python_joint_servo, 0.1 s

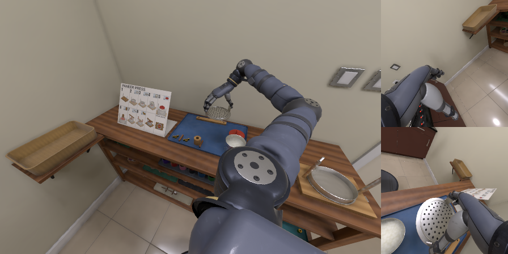R joints 89 110 -77 74 123 -94 -75, 269 -654 1093, 0 0 -100, 71 70 0, 96, tips 16 -25 117, 21 119 116, 4 118 120, -12 111 119, -28 109 99. L joints 67 121 -34 120 113 -77 11, 305 460 1236, 1 0 -100, -100 0 -1, 96, tips 15 12 123, 21 -106 124, 4 -106 125, -13 -107 122, -28 -104 102. Torso joints 718. Base. Head -59 39. Camera 89 -74 1441, 41 -67 -62, -85 -52 0
right.servo_j([1.554, 1.917, -1.339, 1.293, 2.148, -1.641, -1.313])
right.gripper.move(0.096)
right.move_thumb(0.016, -0.025, 0.117)
right.move_index(0.021, 0.119, 0.116)
right.move_middle(0.004, 0.118, 0.120)
right.move_ring(-0.012, 0.111, 0.119)
right.move_little(-0.028, 0.109, 0.099)
left.servo_j([1.177, 2.114, -0.595, 2.097, 1.979, -1.349, 0.185])
left.gripper.move(0.096)
left.move_thumb(0.015, 0.012, 0.123)
left.move_index(0.021, -0.106, 0.124)
left.move_middle(0.004, -0.106, 0.125)
left.move_ring(-0.013, -0.107, 0.122)
left.move_little(-0.028, -0.104, 0.102)
torso.move(0.718)
base.move(0.000, 0.000, 0.000)
head.move(-1.022, 0.676)

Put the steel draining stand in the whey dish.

right.servo_j([1.553, 1.915, -1.338, 1.291, 2.147, -1.642, -1.312])
right.move_thumb(0.013, -0.020, 0.118)
right.move_index(0.021, 0.104, 0.122)
right.move_middle(0.005, 0.103, 0.124)
left.servo_j([1.174, 2.112, -0.593, 2.096, 1.978, -1.350, 0.186])
base.move(0.000, 0.000, -0.009)
